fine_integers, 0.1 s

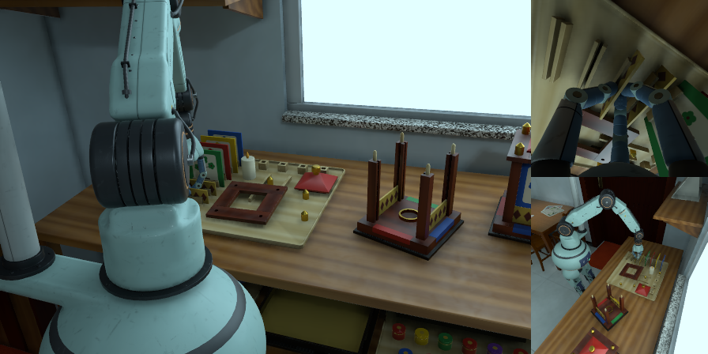R 488 245 41, 1 1 -100, 100 -1 1, 3, tips 0 -11 146, 8 5 146, -6 5 146. Base. Camera -539 -408 660, 82 35 -45, 36 -93 -6
48759,24461,4082,-22337,-22070,-167,291,0,-1109,14626,757,522,14577,-613,525,14631,0,0,0

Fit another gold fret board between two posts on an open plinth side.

48712,24449,4782,-22338,-22068,-168,0,0,249,13939,-734,-423,13629,848,-559,13562,-6,-9,0
